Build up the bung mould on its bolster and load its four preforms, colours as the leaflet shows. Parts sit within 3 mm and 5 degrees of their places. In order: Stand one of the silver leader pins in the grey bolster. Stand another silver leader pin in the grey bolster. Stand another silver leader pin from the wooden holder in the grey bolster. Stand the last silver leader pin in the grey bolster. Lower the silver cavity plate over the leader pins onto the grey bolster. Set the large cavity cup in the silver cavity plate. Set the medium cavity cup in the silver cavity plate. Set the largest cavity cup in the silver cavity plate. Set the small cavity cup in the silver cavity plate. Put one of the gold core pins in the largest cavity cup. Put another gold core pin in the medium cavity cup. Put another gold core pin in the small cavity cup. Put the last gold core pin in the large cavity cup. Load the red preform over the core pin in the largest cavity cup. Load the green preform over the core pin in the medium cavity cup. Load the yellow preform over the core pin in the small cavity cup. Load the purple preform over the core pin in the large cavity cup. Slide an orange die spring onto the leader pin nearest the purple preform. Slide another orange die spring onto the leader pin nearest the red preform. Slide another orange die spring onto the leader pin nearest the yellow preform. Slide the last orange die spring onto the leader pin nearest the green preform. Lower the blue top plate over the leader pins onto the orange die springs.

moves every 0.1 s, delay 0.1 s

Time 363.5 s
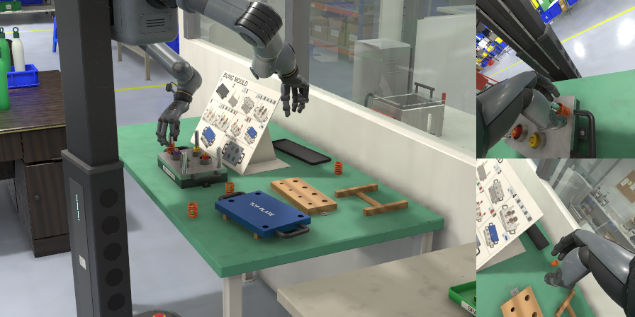C520 R540650785500600501556499583043t517517624i526577625m506577624r487540566e510569682 L438683823500600502552498585043t517483624i526424625m506424625r487460566e392586880

R539537518499513500500 L515472522500491500500
R539537518499513500500 L522481533500485500500
R538537518500513499500 L526486541500482500500e498481509
R538537518500513499500 L528487544500482500500
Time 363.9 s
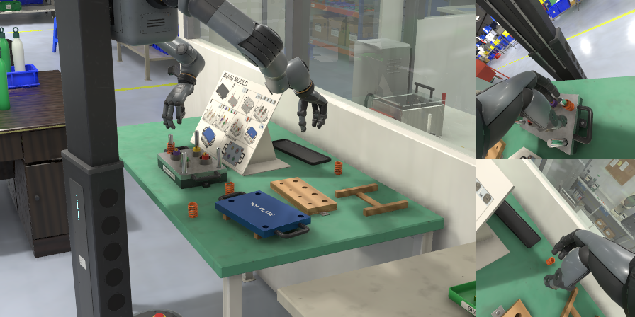C520 R556665792499600500571500571049t517514624i527580624m506579624r487540566e511584696 L443671831501600502542498591043t517483624i526424625m506424625r487460566e389578885

R539537518500513499500e499525548 L528487544500482500500
R538536517500513499500 L525487543500481500500
R534535515500513499500 L520487542500481500500
R524529511500510499500 L513487541500482500500
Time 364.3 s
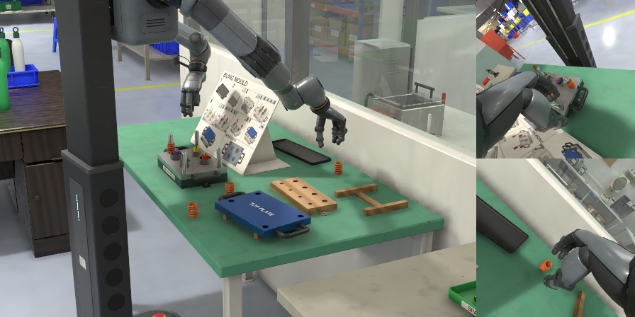C520 R573681800499600500583501556049t517514624i527580624m506579624r487540566e511595716 L455665850500600502515498599043t517483624i526424625m506424625r487460566e388571887

R512519506500506499500 L505487540500482500500
R503510501 L497487538500481500500
R500503499 L490487536500481500500
L483486534500482500500
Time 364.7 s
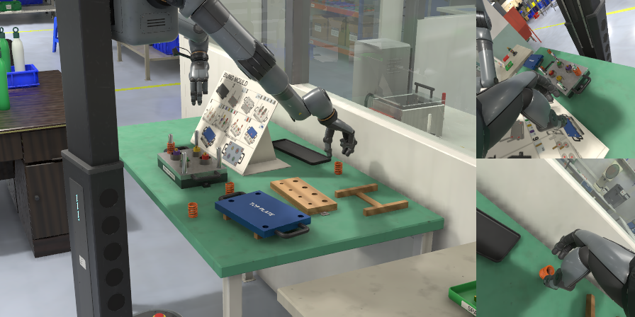C520 R579691803499600500588501548049t517514624i527580624m506579624r487540566e508599730 L458659867499600501487498599043t517483624i526424625m506424625r487460566e383566888

L477487533500482500500
L470487533500481500500
R500500500 L463487532500481500500e471467494
L459487531500482500500e474464493
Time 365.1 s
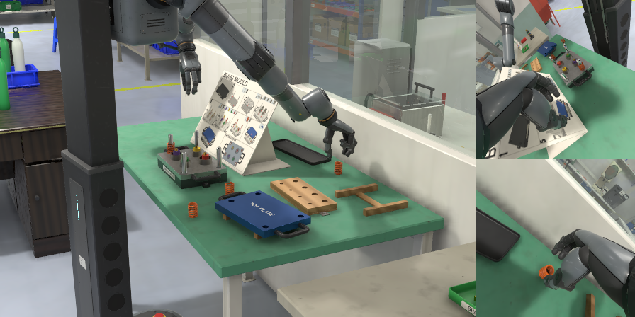C520 R580691803500600500588500548049t517514624i527580624m506579624r487540566e508599730 L448653881499600501460499592043t517483624i526424625m506424625r487460566e372556888

L458487530500482500500
L459487529500482500500
L462488527500482500500
L472491521500485500500
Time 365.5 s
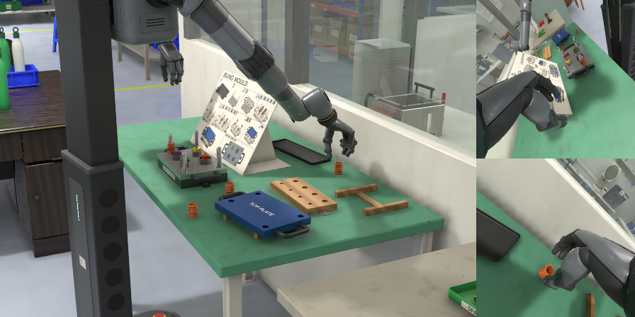C520 R579691803500600500588500548049t517514624i527580624m506579624r487540566e508599730 L430648894499600501437499578043t517483624i526424625m506424625r487460566e361541884

L487496511500490500500
L497499502500495501500
hold
hold
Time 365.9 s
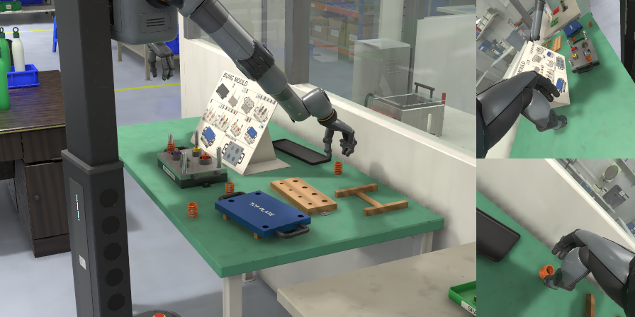C520 R579691803500600500588500548049t517514624i527580624m506579624r487540566e508599730 L423645900499600500425499566043t517483624i526424625m506424625r487460566e359535881

hold
hold
R501502499t500506500i500495500m500495500
R502506498
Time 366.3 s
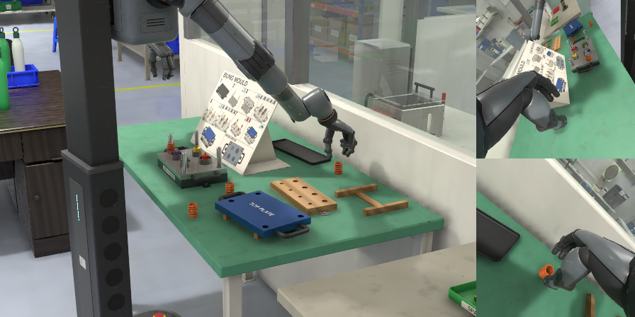C520 R580691803500600500588500548049t517514624i527580624m506579624r487540566e508599730 L423645900499600501425498566043t517483624i526424625m506424625r487460566e359535881

R503511497i500495500
R504515496t500504500i500495500m500496500
R502518498t500504500i500495500m500496500 L500500500
R501518499t500504500i500496500m500496500
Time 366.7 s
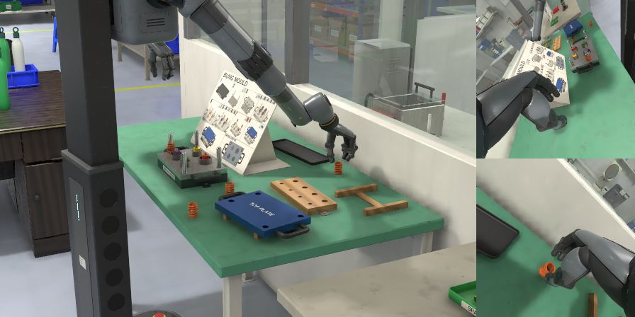C520 R581695802500600500588500548037t517520624i526574625m506574624r487540566e507600734 L423645900498600501425498566043t517483624i526424625m506424625r487460566e359535881

R500513500t500504500i500496500m500496500e494503517
R500507500t500504500i500496500m500496500e497502509
Rt500505500i500496500m500496500e498501504
Rt500505500i500496500m500496500
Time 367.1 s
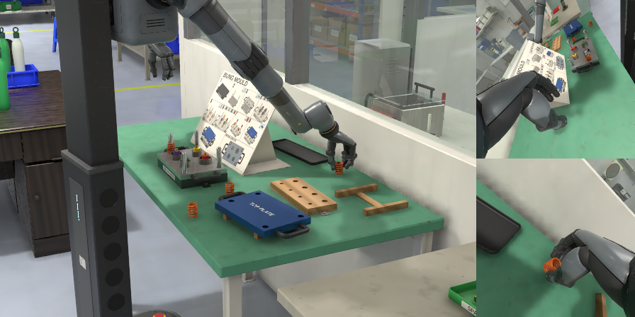C520 R581701802500600500588500548027t517525624i525568625m506568624r487540566e504602742 L423645900499600500425499566043t517483624i526424625m506424625r487460566e359535881

Rt500505500i500495500m500496500
Rt500499500i500501500m500496500
Rt500502499i500499500m500501500
Rt501509498i500496499m500498499r500500499
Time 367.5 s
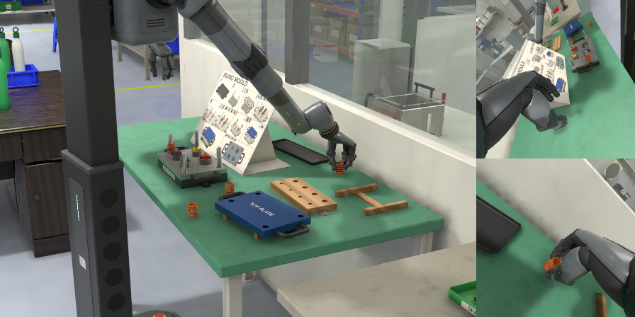C520 R581701801500600500588500548022t517527624i525566625m506564625r487540566e504602742 L423645900499600501425498566043t517483624i526424625m506424625r487460566e359535881

Rt501514496i499493498m500496498r500500497
R500500500
Rt501511497r500500497
Rm500495498r500500497
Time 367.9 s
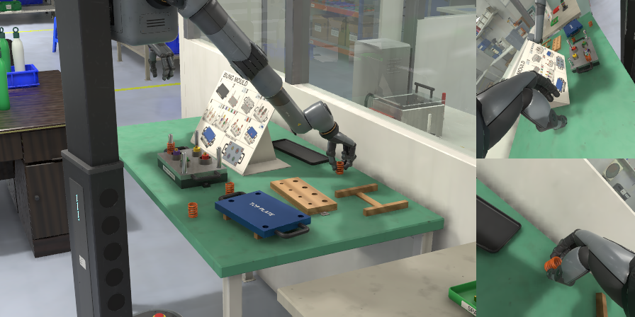C520 R581701801500600500588500548020t517529623i525566625m506565624r487540564e504602742 L423645900499600501425498566043t517483624i526424625m506424625r487460566e359535881

R500499500r500500497
R500493500r500500497
R498486499
R488480495500497500500r500501497
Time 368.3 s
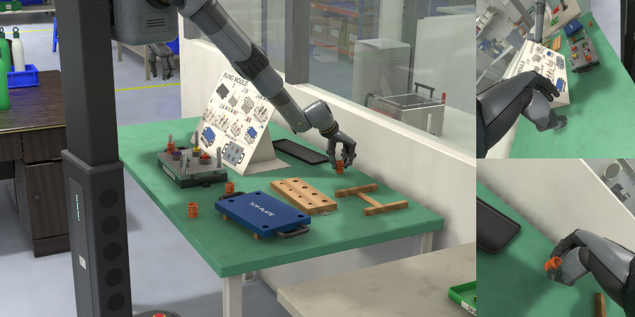C520 R581699802500600500588500548020t517529623i525566625m506565624r487541560e504601740 L423645900498600500425499566043t517483624i526424625m506424625r487460566e359535881

R477476490500493500500t501512497i499493498
R465478485500489500500t502513497i499492498m500494498r500501498e504492441
R456482482500487500500t502515496r500501499e500489444
R451486481500485500500i499491498m500493498r500501499e496488448
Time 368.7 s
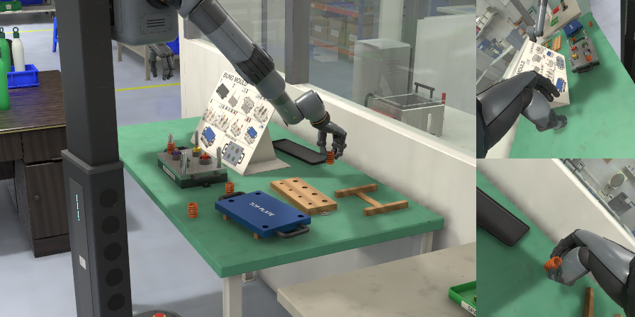C520 R570690797501600500582500557020t517529623i525566625m506564624r487542557e507600719 L423645900498600501425499566043t517483624i526424625m506424625r487460566e359535881

R450486481501485501500r500501499e495486453
R450486482500485501500t502515496e494484459
R449486484500485501500e494483464
R448486487500484501500
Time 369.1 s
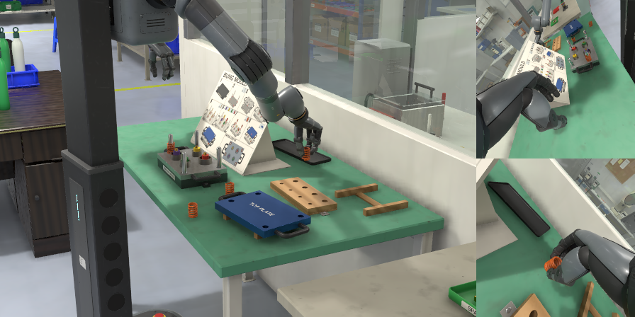C520 R548684789501600500568499574019t517529623i525565625m506564624r486543556e505594698 L423645900499600501425499566043t517483624i526424625m506424625r487460566e359535881

R448486489500484501500
R447486493500485501500
R447486496500485501500
R448486499500485501500
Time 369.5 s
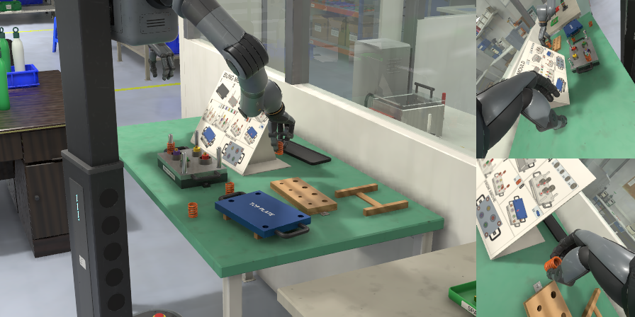C520 R526677785501600500550500587019t517529623i525565625m506564624r486543556e502588686 L423645900498600501425499566043t517483624i526424625m506424625r487460566e359535881

R448486501500485501500e500490491
R448486503500485501500e501492495
R448486505500485500500e501495497
R448486506500485500500
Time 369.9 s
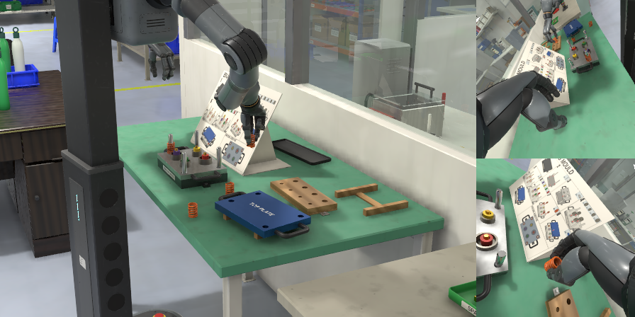C520 R503671785500600500529500596019t517529623i525565625m506564624r486543556e501584682 L423645900499600501425499566043t517483624i526424625m506424625r487460566e359535881

R449486506500485501500
R459491504500487501500
R471499503500489500500
R484503502500493500500
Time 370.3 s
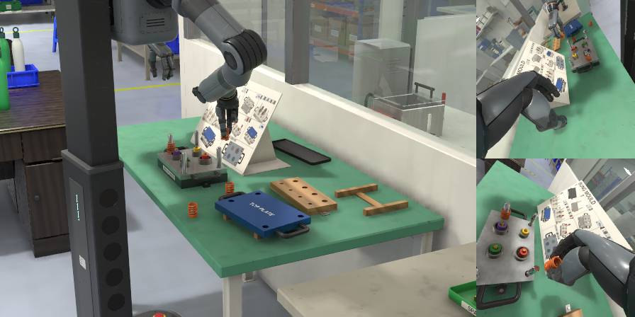C520 R484667787501600500509500600019t517529623i525565625m506564624r486543556e501584682 L423645900499600501425499566043t517483624i526424625m506424625r487460566e359535881

R495504501500496501500
hold
hold
hold
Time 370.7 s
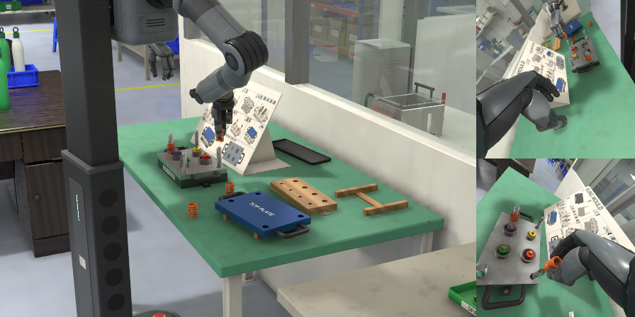C520 R481668788500600500503500600019t517529623i525565625m506564624r486543556e501585684 L423645900498600501425498566043t517483624i526424625m506424625r487460566e359535881

R500500500
R500502499501500500500
R499504498
R499505497501500500500
R500505497502500500500
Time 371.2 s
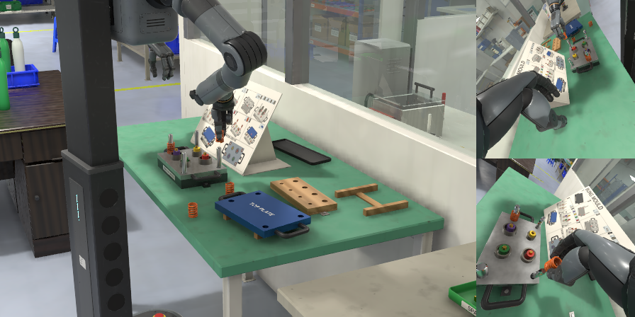C520 R481669787500600501503499600019t517529623i525565625m506564624r486543556e501585683 L423645900499600501425499566043t517483624i526424625m506424625r487460566e359535881

R500505497
R499505497501500501500
R499505498501500500500
R500505499501500500500
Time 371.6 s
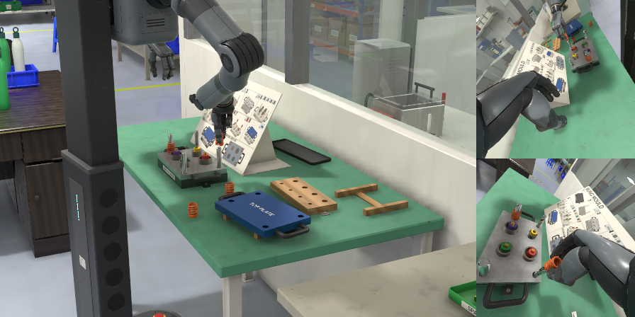C520 R481671786499600503503497600019t517529623i525565625m506564624r486543556e499586682 L423645900499600501425498566043t517483624i526424625m506424625r487460566e359535881

R500506500
R500505500
R500503500
hold
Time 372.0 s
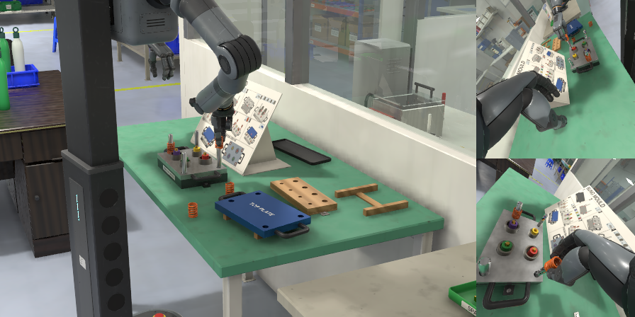C520 R481674786499600504503496600019t517529623i525565625m506564624r486543556e497587682 L423645900499600501425498566043t517483624i526424625m506424625r487460566e359535881

hold
R500503500
R500507500
R500512500
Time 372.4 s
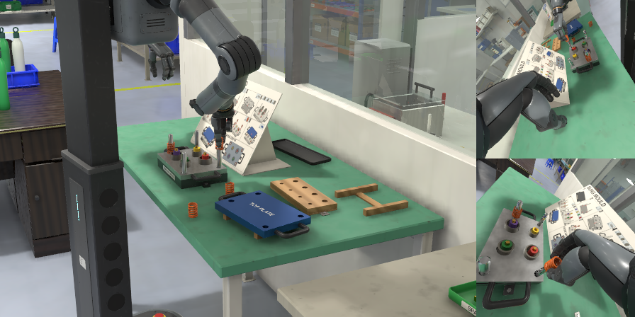C520 R481675786499600504503496600019t517529623i525565625m506564624r486543556e497588682 L423645900499600501425498566043t517483624i526424625m506424625r487460566e359535881

R500516500
R499519500
R499519500
R500518500
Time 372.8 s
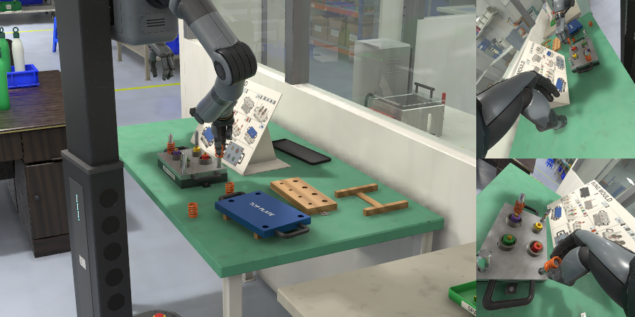C520 R481682786499600504503496600019t517529623i525565625m506564624r486543556e495591683 L423645900499600501425498566043t517483624i526424625m506424625r487460566e359535881

R500516500
R500512500
R500508500
R500505500
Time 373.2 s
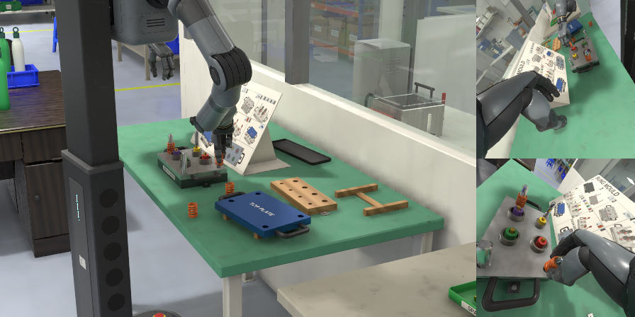C520 R481688786499600504503496600019t517529623i525565625m506564624r486543556e492595685 L423645900499600501425498566043t517483624i526424625m506424625r487460566e359535881

R500503500
hold
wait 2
R500499500t501507499i500495499m500496499
R500498500t500501500i500499500m500499500
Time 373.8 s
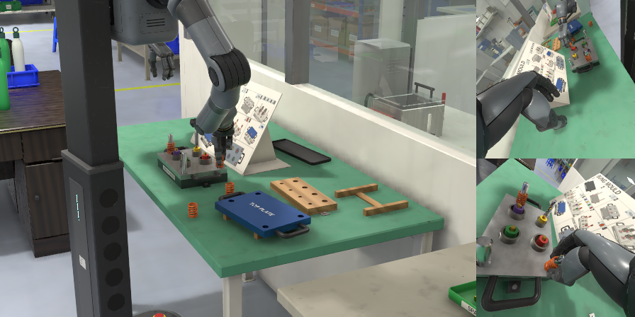C520 R481690786499600504503496600019t517529623i525565625m506564624r486543556e491596685 L423645900498600501425498566043t517483624i526424625m506424625r487460566e359535881

Rt500499500i500501500m500501500
Rt500499500i500502500m500502500
Rt500499500i500503500m500503500
Rt500498500i500503500m500503500
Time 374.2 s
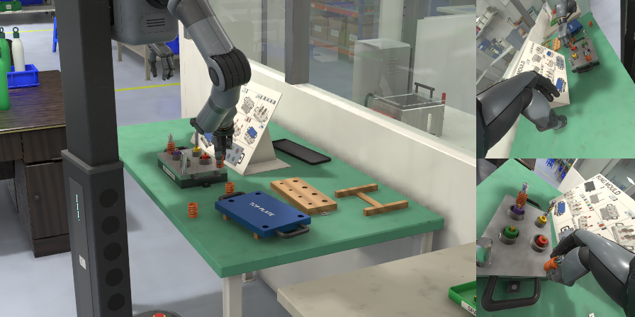C520 R481689786499600504503496600023t517527624i525567625m506566625r486543556e491596685 L423645900499600501425498566043t517483624i526424625m506424625r487460566e359535881

Rt500492500i501508500m500508500r500499504
Rt500491500m500508500r500499505
Rr500499505
Rm500503500r500499505
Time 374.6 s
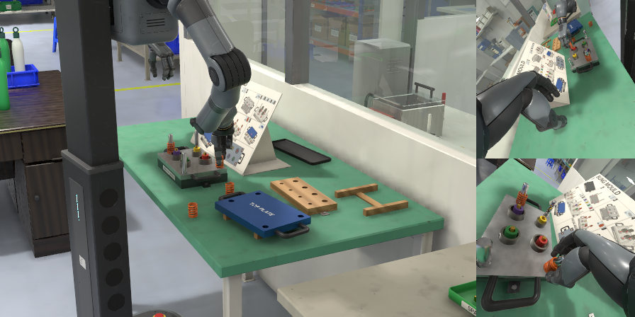C520 R481689786499600504503496600037t517520624i526574625m506573625r487542559e491596685 L423645900499600501425498566043t517483624i526424625m506424625r487460566e359535881

Rr500499505
Rr500499504
R500496500t500497500i500504500m500504500
R500489500
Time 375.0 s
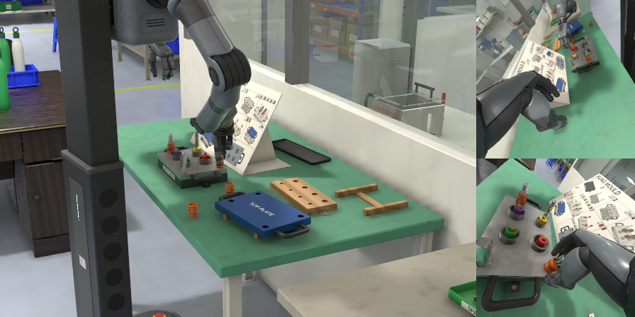C520 R481689786499600504503496600042t517517624i526576625m506576625r487541565e491596685 L423645900499600501425498566043t517483624i526424625m506424625r487460566e359535881

R500477500e512487496
R501465499e517479493
R507464495500503500500e514476489
R518475487499508500500e504479485
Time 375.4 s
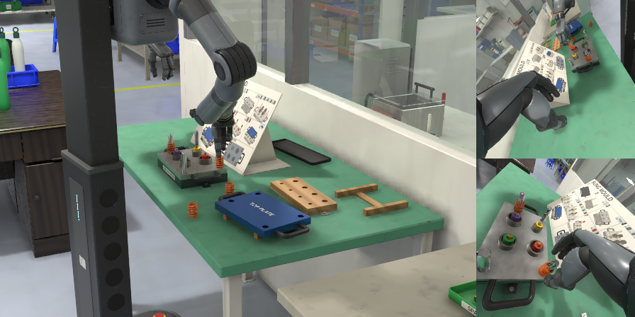C520 R481680786500600504503496600048t516515624i526579625m506580625r487540566e495591683 L423645900499600501425499566043t517483624i526424625m506424625r487460566e359535881

R527493479499513500500e492486482
R530511472499517500500
R523523466498519500500
R509526461498519500500
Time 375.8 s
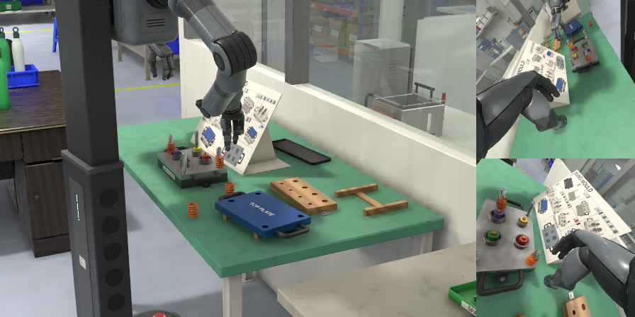C520 R491676778500600503521497598049t516515624i526579625m506580625r487540566e493584676 L423645900499600500425499566043t517483624i526424625m506424625r487460566e359535881

R496525459499519500500
R487524460499518499500
R487521470499513499500
R492516484499507500500
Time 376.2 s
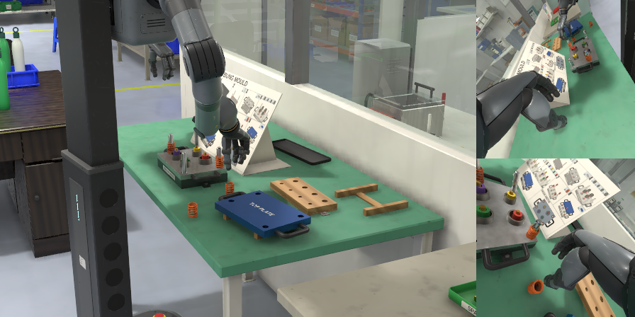C520 R492686761500600501547499588049t516515624i527579625m506580625r487540566e472587667 L423645900498600501425498566043t517483624i526424625m506424625r487460566e359535881

R498510496499503500500
R501505500
hold
hold
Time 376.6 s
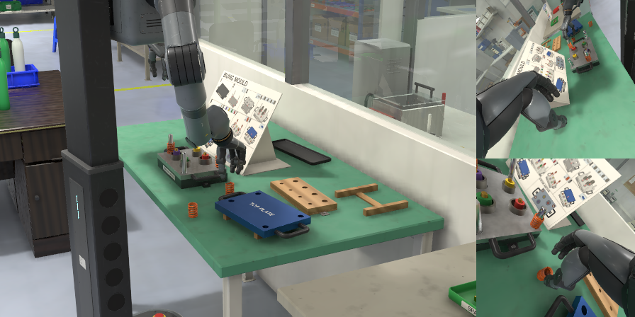C520 R490691757500600500553500585049t516515624i526579625m506580625r487540566e465589667 L423645900499600501425499566043t517483624i526424625m506424625r487460566e359535881

hold
hold
R500502499t500504500i500496500m500497500
R501506497501500500500t500506500i499494500m500495500
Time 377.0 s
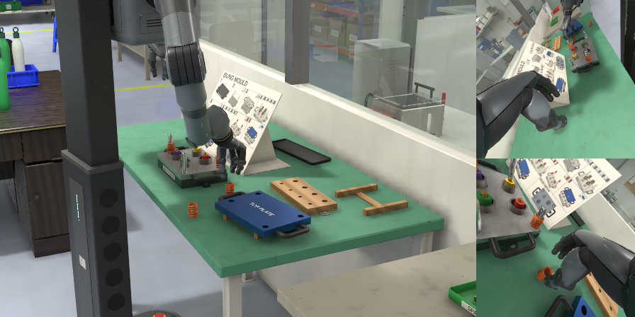C520 R489691757500600499553500585049t516515624i527579625m506580625r487540566e465589667 L423645900499600501425498566043t517483624i526424625m506424625r487460566e359535881

R501512495t500506500m500495500
R500516495t500505500i499493500m500495500
R500518496t500505500i499493500m500495500
R500517498t500504500i499493500m500495500e492510508
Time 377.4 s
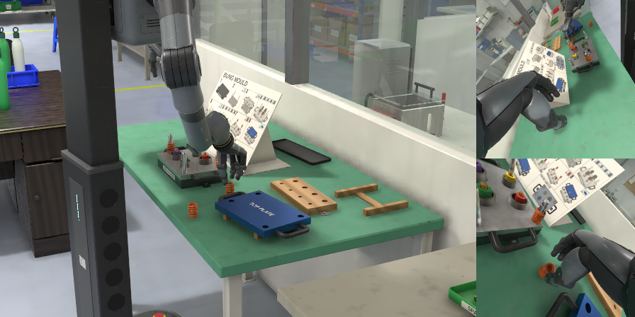C520 R490696756500600500553500585036t517521624i526573625m506574625r487540566e461591668 L423645900498600501425498566043t517483624i526424625m506424625r487460566e359535881

R500512500t500505500i499493500m500495500e495508506
R500507501t500505500i499493500m500494500e497505504
R500504500t500505500i499493500m500494500e498503502
Rt500500499i500498499m500494500e499501501
